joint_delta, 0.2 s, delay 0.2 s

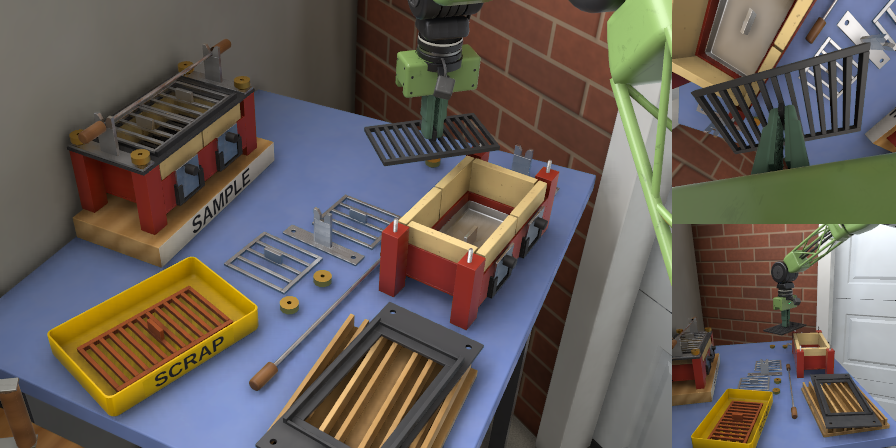R joints 12 47 74 0 59 -1, 993 -207 154, 0 0 -100, 20 98 0, 5. Torso joints 560. Base. Camera 107 407 797, 71 -36 -60, -45 -89 1

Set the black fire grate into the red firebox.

R518438648504418169495 B500500500
